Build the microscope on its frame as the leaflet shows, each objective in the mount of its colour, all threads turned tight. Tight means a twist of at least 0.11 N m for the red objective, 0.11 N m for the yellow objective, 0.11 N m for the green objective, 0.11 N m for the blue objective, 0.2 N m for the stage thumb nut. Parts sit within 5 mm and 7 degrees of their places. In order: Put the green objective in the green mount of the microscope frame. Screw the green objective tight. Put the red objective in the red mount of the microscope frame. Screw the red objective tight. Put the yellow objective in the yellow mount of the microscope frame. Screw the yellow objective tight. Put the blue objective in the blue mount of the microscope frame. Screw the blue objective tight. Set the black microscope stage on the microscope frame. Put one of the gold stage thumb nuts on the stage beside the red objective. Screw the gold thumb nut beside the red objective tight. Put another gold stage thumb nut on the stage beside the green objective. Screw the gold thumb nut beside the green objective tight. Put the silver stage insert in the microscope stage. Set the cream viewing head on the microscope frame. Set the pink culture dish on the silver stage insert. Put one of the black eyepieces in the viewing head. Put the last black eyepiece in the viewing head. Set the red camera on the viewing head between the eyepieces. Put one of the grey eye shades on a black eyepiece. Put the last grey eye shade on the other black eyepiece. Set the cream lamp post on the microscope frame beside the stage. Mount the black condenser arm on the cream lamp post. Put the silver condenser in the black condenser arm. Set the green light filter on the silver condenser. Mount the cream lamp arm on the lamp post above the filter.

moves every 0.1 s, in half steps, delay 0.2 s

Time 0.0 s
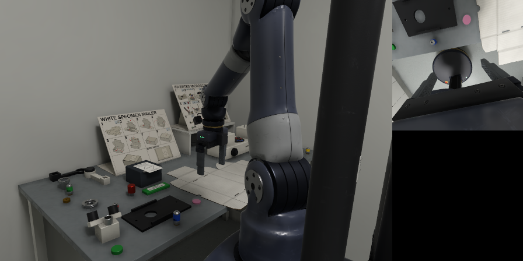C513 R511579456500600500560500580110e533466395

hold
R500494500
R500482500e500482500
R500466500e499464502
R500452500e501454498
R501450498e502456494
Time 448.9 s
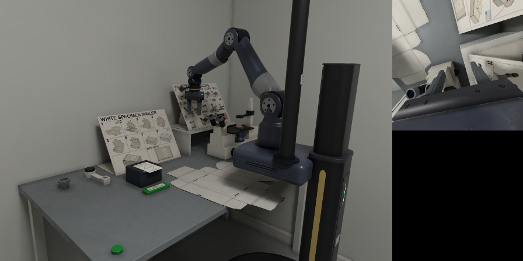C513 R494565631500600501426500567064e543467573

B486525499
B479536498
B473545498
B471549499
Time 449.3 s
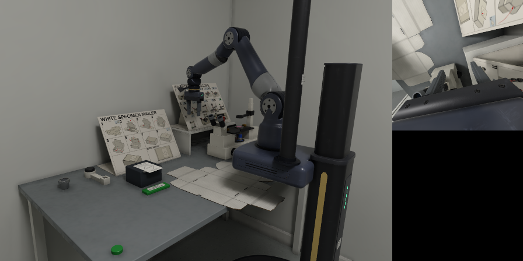C513 R492565621500600500426500567064e541467563

B470551499
B473547498
B476541498
B481532499
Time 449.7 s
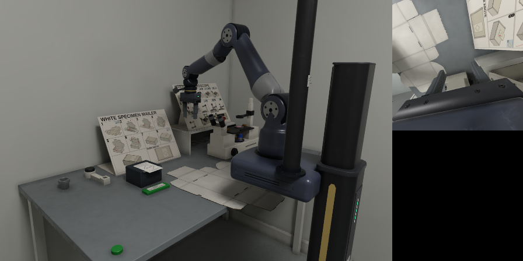C513 R488564597500600501426500567064e536467539

B488520500
B496508500
B505507500
B515514499
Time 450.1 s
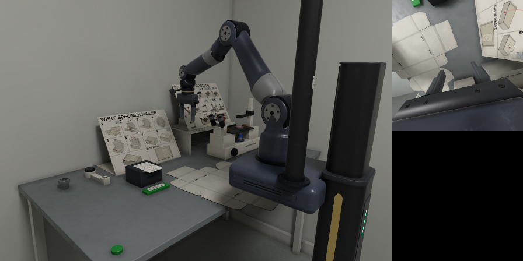C513 R486564586500600501426500567064e534467528

B525526499
B533535499
B538541499
B540543499
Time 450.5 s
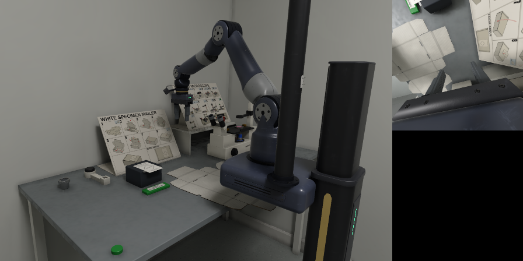C513 R472564586500600500426500568064e520467527

B541544499
B540542499
B537538499
B530531499
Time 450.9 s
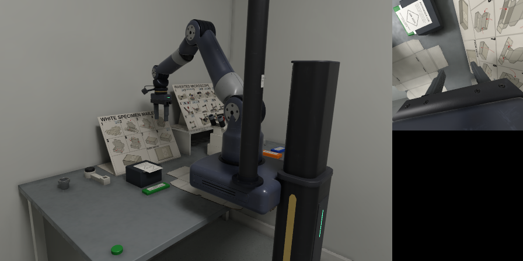C513 R447565584500600501427500568064e495467525

B521523499
B512513500
hold
hold
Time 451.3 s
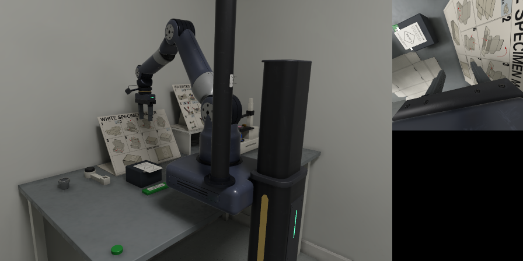C513 R432565583500600501427500568064e480467524

hold
hold
hold
hold
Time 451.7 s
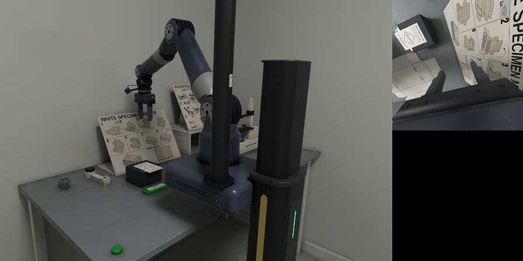C513 R433565583500600501427500568064e480467524

hold
R482506481
R464514460
R444522442
R434524433
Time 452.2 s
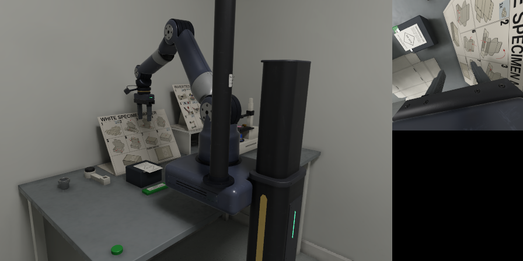C513 R430566580500600500427500568064e478467523

R427528426
R428530428
R428530428499498501500
R428530428
